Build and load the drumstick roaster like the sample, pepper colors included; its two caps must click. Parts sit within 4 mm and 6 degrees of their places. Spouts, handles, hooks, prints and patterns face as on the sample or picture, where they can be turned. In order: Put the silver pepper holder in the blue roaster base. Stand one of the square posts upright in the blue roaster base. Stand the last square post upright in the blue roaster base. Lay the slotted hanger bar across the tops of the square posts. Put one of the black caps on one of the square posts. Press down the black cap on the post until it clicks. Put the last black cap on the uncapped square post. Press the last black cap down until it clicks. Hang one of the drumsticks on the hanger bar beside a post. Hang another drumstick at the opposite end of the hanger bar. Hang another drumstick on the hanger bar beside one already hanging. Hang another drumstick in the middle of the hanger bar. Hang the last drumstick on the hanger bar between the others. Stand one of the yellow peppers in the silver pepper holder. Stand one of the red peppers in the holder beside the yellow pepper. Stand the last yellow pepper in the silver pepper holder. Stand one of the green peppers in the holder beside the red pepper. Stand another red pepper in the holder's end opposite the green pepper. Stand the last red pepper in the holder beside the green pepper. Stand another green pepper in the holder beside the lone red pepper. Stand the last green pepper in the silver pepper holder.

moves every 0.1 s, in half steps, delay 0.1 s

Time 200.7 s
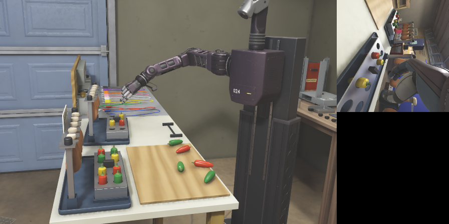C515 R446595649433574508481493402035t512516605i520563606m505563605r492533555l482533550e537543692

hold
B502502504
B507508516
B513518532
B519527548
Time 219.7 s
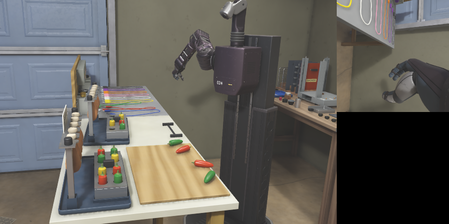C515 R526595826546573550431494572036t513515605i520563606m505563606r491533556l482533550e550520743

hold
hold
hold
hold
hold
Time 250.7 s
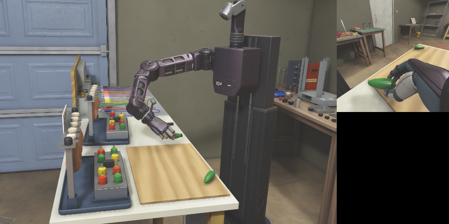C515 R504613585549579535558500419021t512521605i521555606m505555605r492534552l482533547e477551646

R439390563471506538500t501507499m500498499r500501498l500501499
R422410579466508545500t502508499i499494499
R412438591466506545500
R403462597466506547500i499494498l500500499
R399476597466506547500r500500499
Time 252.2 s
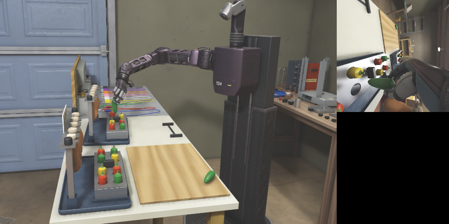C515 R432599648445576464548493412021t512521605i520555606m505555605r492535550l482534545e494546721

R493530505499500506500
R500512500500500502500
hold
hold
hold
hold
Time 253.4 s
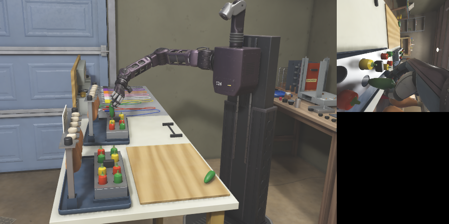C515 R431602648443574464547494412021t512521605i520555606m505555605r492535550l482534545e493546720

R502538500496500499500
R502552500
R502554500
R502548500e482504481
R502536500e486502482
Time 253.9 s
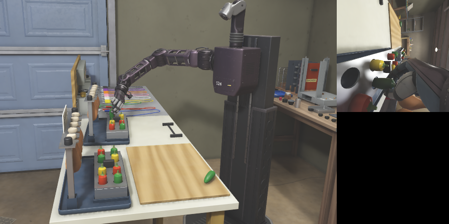C515 R431613648444574463547492412021t512521605i520555606m505555605r492535550l482534545e490548716

R502518500
hold
hold
hold
hold
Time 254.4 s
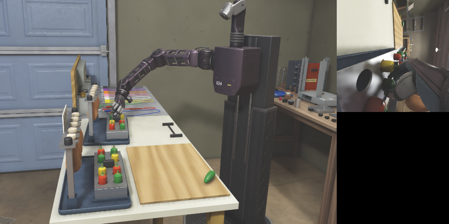C515 R431616648444574463547492412021t512521605i520554606m505555605r492535550l482534545e489548715

Rt502504499i499497499m500499500
Rt501500500i500500501m500499500
Rt500498500i500502500m500502500
Rt500496500i500504500m500505500
R502500498t501493500i500509499m500509500r500500501l500500501
Rt501495499i500507499m500508500r500499502l500500502
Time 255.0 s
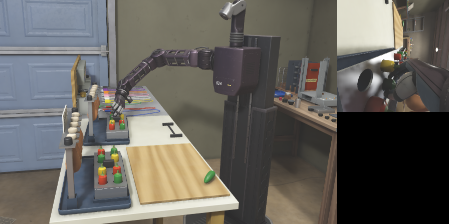C515 R431617649444574463547492412030t511517605i520559606m505559605r492535550l482534545e489548715

Rt501498500i500504500m500504500r500498503l500500503
Rr500498503
R504488499
R509472502r500500502l500500501
R520446506r500501502l501499502
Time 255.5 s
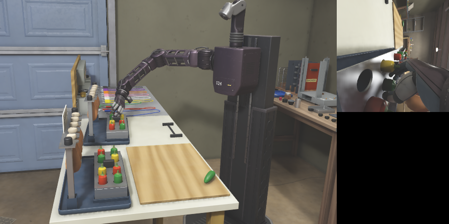C515 R432615648444574463548492412036t512515605i520563606m505564605r492533553l481534548e490547716

R536420505
R555402499
R576396491
R587394487
R593394484
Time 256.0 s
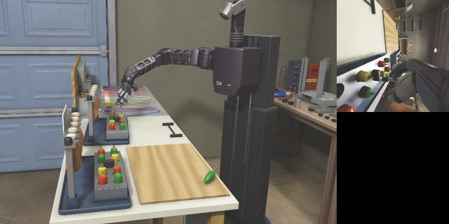C515 R446592648443574463547492412036t512515605i520563606m505563605r492533555l482533550e503547729

R591398484
R584404483e537504523
R571420486e525506515
R551440488
R531466492
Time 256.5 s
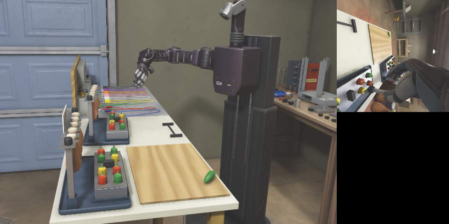C515 R465570645443574463547493412036t512515605i520563606m505563605r492533555l482533550e512546735

hold
R504496497
hold
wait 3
R499502496
hold
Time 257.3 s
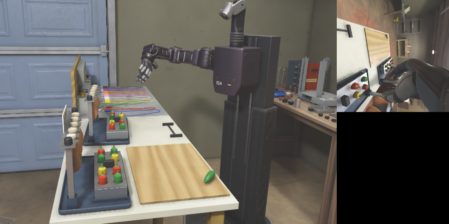C515 R466568645444574463547492412036t512515605i520563606m505563605r492533555l482533550e512546735

hold
hold
hold
R501498496498498500500
R499496486498494500500
R499494472494490501500
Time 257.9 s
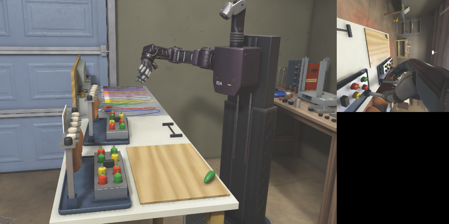C515 R466568644444573461549491413036t512515605i520563606m505563605r492533555l482533550e511546735

R497492456493486504500
R496488440489480504500
R494484426486476503500
R492482410482474503500
R492482398478474504500
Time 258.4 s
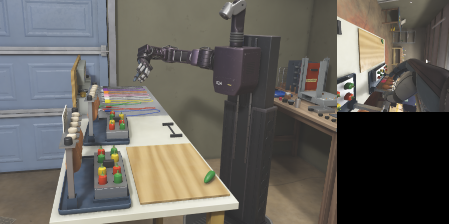C515 R465565628451567445563484424036t512515605i520563606m505563605r492533555l482533550e500544727

R494484385474476503500
R495484373472478503500
R497488362470480504500
R498494354472486503500
R502504345472490503500
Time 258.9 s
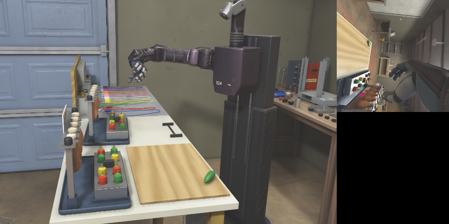C515 R463561596461551423576471442036t512515605i520563606m505563605r492533555l482533550e482542704

R507514340476496503500
R515528336480502502500e460526359
R525540336486506503500e475526352
R536556340494508503500e491534349
R553570345503510504500e506542354
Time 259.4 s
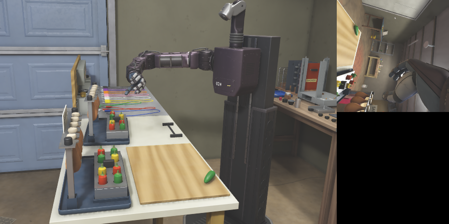C515 R467569556460539417576465446036t512515605i520563606m505563605r492533555l482533550e474550669

R570584356509510504500
R588592367515506505500
R603594380521504504500e550546370
R618594397525500505500e561548376
R634596413530494506500e570544388
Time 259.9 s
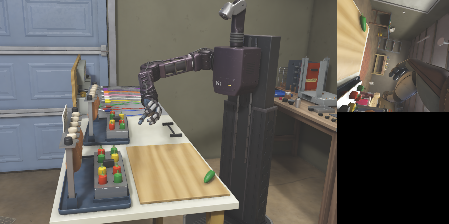C515 R491594522455551426575477438036t512515605i520563606m505563605r492533555l482533550e483561635

R641586428530490506500e574538402
R638572444527488505500e575532414
R636562457527486503500e577528424
R631552470525484503500e573520435
R619542481521482504500e565514448
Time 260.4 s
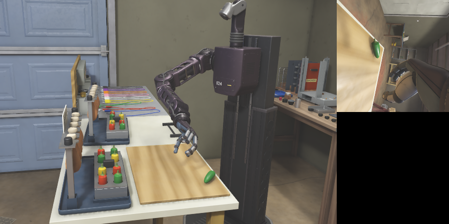C515 R521610510460564434582493443036t512515605i520563606m505563605r492533555l482533550e501568614

R604534490517484503500e557510456
R586524493515486501500e547508468
R565516497512488500500e537506479
R545508499
R523502502502496500500
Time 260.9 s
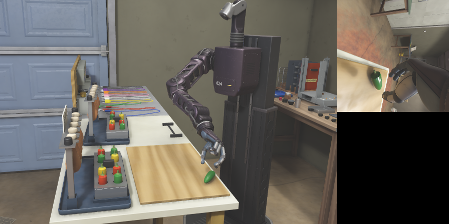C515 R540616508467571438588500452036t512515605i520563606m505563605r492533555l482533550e512570607

hold
R500500502
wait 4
R500498502
R501498504
hold
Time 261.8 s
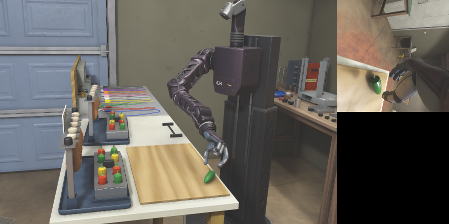C515 R541616509467571438588500453036t512515605i520563606m505563605r492533555l482533550e512571607

hold
hold
R502514502
R502528502
R502540502
R500540500
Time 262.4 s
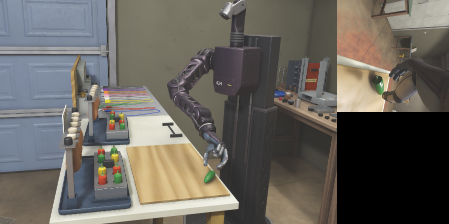C515 R541620509467571438588500453036t512515605i520563606m505563605r492533555l482533550e514573607

R500534502
R502524502t500506500i500494500m500495501
R502512502m500495501
Rt500506500i500494500m500495500
Rt500506500i500494500m500494500
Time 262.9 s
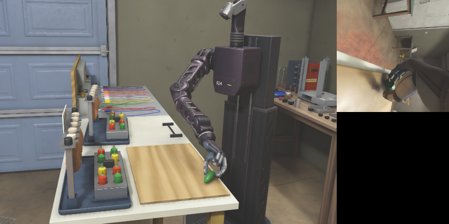C515 R541626509467571438588500453025t513520605i520558606m505559606r492533555l482533550e516575607

Rt500505500i500494500m500494500
Rt500500499i500493499m500499499
Rt500506498i499497499m500498498
Rt501509498m500498498r500500498l500500498
R500498500t501508498
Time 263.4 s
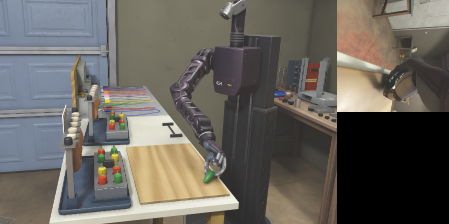C515 R541626509467571438588500453022t512521605i520554606m505556605r492533555l482533550e516575607

R500480500t501507499r500500497
R497460507502500500500t500506499l500500498
R483442530506508499500t500505499r500501498e452490526
R466436556509520496500l500501499e433496544
R452444575512536489500
